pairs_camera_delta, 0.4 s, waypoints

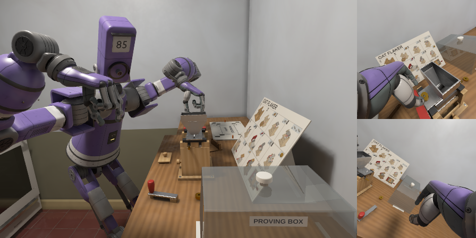R -167 -1 516, 26 94 21, 95 -21 -21, 17, tips 15 24 124, 15 69 125, 7 43 74, -10 40 66. L 68 -24 911, 0 100 2, -96 -1 27, 20, tips 15 -22 124, 16 -71 126, 6 -43 74, -10 -40 66. Base. Camera 437, -6 -97 -25

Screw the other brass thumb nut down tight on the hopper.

R: position x=+70 y=+80 z=+99 rotation rx=+1.0 ry=+0.6 rz=+5.6 grip=+9 thumb thumb_x=+0 thumb_y=-6 thumb_z=+0 index index_x=+0 index_y=+6 index_z=+0 middle middle_x=+0 middle_y=-1 middle_z=-1 ring ring_x=+0 ring_y=+0 ring_z=+0 | L: position x=+80 y=-75 z=+81 rotation rx=+5.5 ry=+24.7 rz=-3.3 grip=+1 thumb thumb_x=-1 thumb_y=+0 thumb_z=+0 index index_x=+0 index_y=+0 index_z=+0 middle middle_x=+0 middle_y=+0 middle_z=+0 ring ring_x=+0 ring_y=+0 ring_z=+0 | base forward=+0 left=+0 turn_left=+0.0
